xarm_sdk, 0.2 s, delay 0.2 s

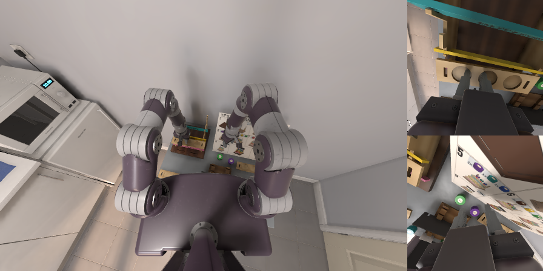R 399 -157 147, -1 -2 -100, 55 -84 2, 44. L 440 134 100, -1 0 -100, -19 -98 0, 25. Base. Head 0 60. Camera 10 0 923, 50 0 -87, 0 -100 0
right.set_servo_cartesian([399.3, -156.7, 146.8, 179.1, 1.1, 33.2])
right.set_gripper_position(400)
left.set_servo_cartesian([440.3, 133.8, 100.2, 179.9, 0.3, -11.1])
left.set_gripper_position(225)
base.move(0.0, 0.0, 0.0)
head.move(0.0, 60.0)

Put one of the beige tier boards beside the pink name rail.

right.set_servo_cartesian([350.4, -240.5, 111.5, 179.2, 0.5, 15.7])
left.set_servo_cartesian([441.1, 133.3, 98.7, 179.9, 0.2, -11.8])
left.set_gripper_position(138)
base.move(0.0, 0.1, 0.0)
